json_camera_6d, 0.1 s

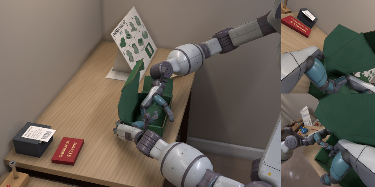R 83 128 1598, 43 84 -32, -90 44 -5, 53, tips 22 8 153, 21 108 155, 9 54 93. L -30 125 1596, 22 -26 94, 96 -13 -26, 83, tips 30 -5 153, 30 -108 155, 6 -108 154. Base. Camera 1028, 1 -84 -54
{"right": {"position": [0.083, 0.128, 1.598], "rotation": [-0.097, -0.314, -0.945, -0.899, 0.435, -0.053], "gripper": 0.053, "thumb": [0.022, 0.008, 0.153], "index": [0.021, 0.108, 0.155], "middle": [0.009, 0.054, 0.093]}, "left": {"position": [-0.030, 0.125, 1.596], "rotation": [-0.189, -0.958, -0.215, 0.957, -0.130, -0.261], "gripper": 0.083, "thumb": [0.030, -0.005, 0.153], "index": [0.030, -0.108, 0.155], "middle": [0.006, -0.108, 0.154]}, "base": [0.000, 0.000, 0.000]}

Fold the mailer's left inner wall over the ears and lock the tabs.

{"right": {"position": [0.085, 0.134, 1.595], "rotation": [-0.076, -0.313, -0.947, -0.889, 0.451, -0.078], "gripper": 0.052, "thumb": [0.019, 0.010, 0.153], "index": [0.023, 0.110, 0.155], "middle": [0.009, 0.054, 0.093]}, "left": {"position": [-0.026, 0.142, 1.613], "rotation": [-0.126, -0.959, -0.254, 0.975, -0.072, -0.211], "gripper": 0.069, "thumb": [0.016, -0.014, 0.153], "index": [0.030, -0.108, 0.155], "middle": [0.005, -0.109, 0.154]}, "base": [0.000, 0.000, 0.000]}
